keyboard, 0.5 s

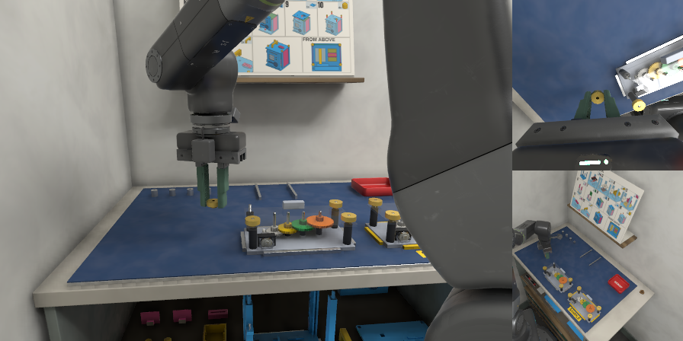R -77 193 538, 0 100 -1, 97 0 -26, 22. Base. Camera 1074, 0 25 97, 100 0 0

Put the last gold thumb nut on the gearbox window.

> d58 r6 w10 q36 x22
